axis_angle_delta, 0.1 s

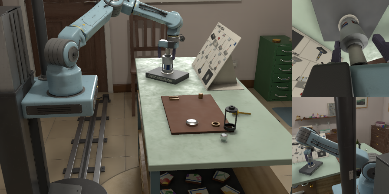R 581 330 122, -1 1 -100, -88 47 2, 71. Base. Camera 328 -1369 612, 6 92 -39, 100 -7 -1

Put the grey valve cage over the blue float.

position: 0.0 0.1 0.0; rotation: 0.01 0.02 1.00 0.8; gripper: 7.2
base: 0.0 0.0 0.0
